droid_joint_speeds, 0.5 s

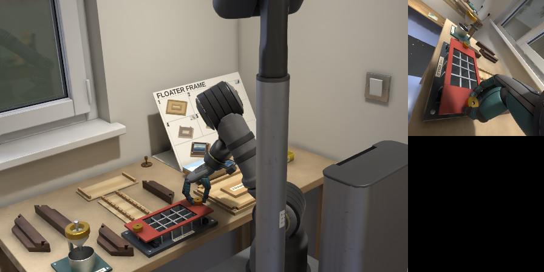R joints -31 30 -63 121 74 67 -126, 425 -56 60, 0 0 -100, 62 78 0, 19, tips 12 22 104, 18 54 105, 3 54 105. Torso joints 522. Base. Camera -564 708 749, 72 -58 -36, -64 -77 -4

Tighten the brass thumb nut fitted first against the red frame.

[-1.21, -0.28, -0.75, 0.52, 0.40, -1.29, 1.19, 0.95, 0.000, 0.000, 0.000, 0.000, 0.000, 0.000, 0.000, 0.000, 0.000, 0.000, 0.000, 0.000, 0.000]
